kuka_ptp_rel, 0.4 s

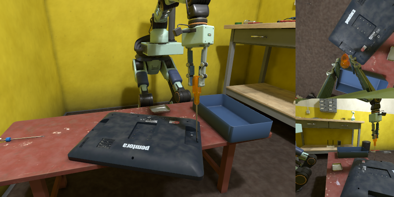R joints 12 71 20 32 -20 70 -115, 767 -91 269, 15 -2 -99, -90 -41 -13, 32. Torso joints 123. Camera 1342 -416 443, -91 22 -36, 24 97 -1

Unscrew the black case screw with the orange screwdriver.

PTP_REL {A1 -0.84, A2 -5.03, A3 -7.35, A4 9.38, A5 7.64, A6 -5.41, A7 49.83}
GRIP(0.0)
